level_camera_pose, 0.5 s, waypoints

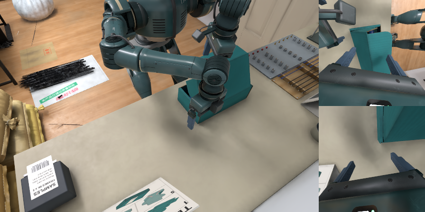R 141 540 364, 0 100 0, 79 0 62, 105. L 169 427 512, -7 99 12, -16 -13 98, 90. Base. Camera 666, -1 80 61, 100 1 0
R535635341500600500579500562105 L542607378493599512484487598090 B500500500

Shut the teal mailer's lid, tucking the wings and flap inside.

R534648344 L539619381
